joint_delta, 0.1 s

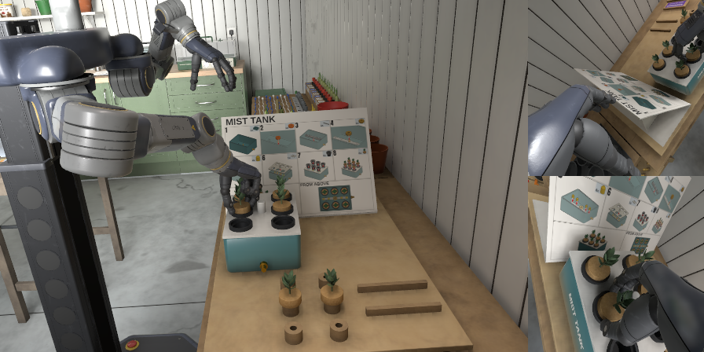R joints 53 91 -108 124 57 -43 39, 387 -89 131, 1 0 -100, 70 71 0, 41, tips 15 19 124, 24 75 125, 7 74 125, -10 42 56, -22 42 51. L joints 87 94 -36 130 114 -93 29, 300 226 361, 0 0 -100, -92 40 0, 96, tips 15 12 123, 21 -106 124, 4 -106 125, -13 -107 122, -28 -104 102. Torso joints 562. Base. Camera 477 -1002 560, -3 93 -37, 100 1 -6

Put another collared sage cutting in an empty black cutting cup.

R501511511503518498496508t500496500i500504500m500505501r500500501l501499501 B500500500
